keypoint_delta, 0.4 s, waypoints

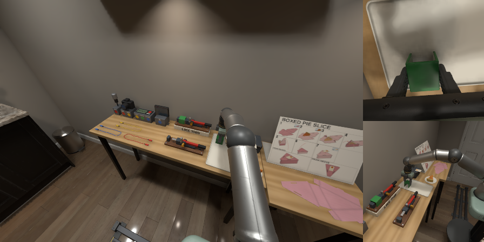R 287 648 643, 0 100 0, -37 0 -93, 47. Camera 688, 0 60 80, 100 0 0

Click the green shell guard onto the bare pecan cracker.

R496480500496501489504501511
